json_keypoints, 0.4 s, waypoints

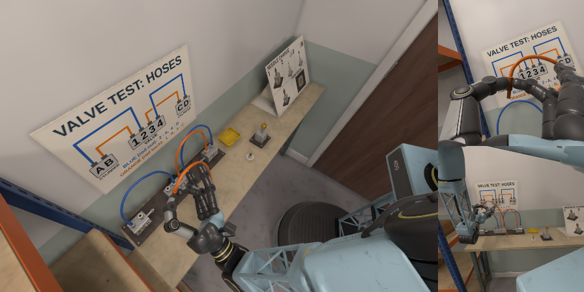R 785 251 340, 78 -40 49, -23 -90 -37, 4, tips 0 -15 159, 30 94 176, 0 12 160, -30 94 177. Camera 624 401 831, 16 -55 -82, -96 -30 1
{"arm": {"points": [691.2, 298.1, 282.0, 787.3, 261.2, 344.9, 781.9, 239.8, 336.0], "thumb": [0.0, -15.4, 159.0], "index": [30.3, 94.2, 176.4], "middle": [0.0, 11.7, 160.4], "ring": [-30.3, 94.2, 176.5]}}

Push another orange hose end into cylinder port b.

{"arm": {"points": [641.0, 314.8, 271.0, 736.7, 276.3, 333.2, 732.1, 258.3, 325.7], "thumb": [0.0, 4.7, 144.8], "index": [30.3, 94.1, 176.5], "middle": [0.0, -18.1, 138.4], "ring": [-30.3, 94.1, 176.6]}}
